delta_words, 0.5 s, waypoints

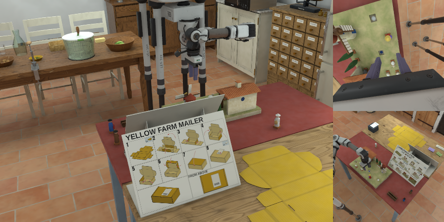R 108 659 1668, -2 100 0, -38 0 92, 43. Base. Camera 847, -2 46 89, 100 5 0

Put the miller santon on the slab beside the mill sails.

R down 2 near 2 tipaway 0 B574462501
